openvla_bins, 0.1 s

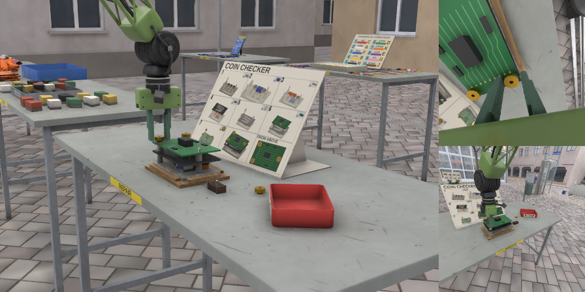R -160 -16 1373, -1 97 24, -92 9 -38, 32. Base. Camera 1245, 0 -97 -24

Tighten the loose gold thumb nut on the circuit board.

128 128 128 128 99 121 79 128 128 128
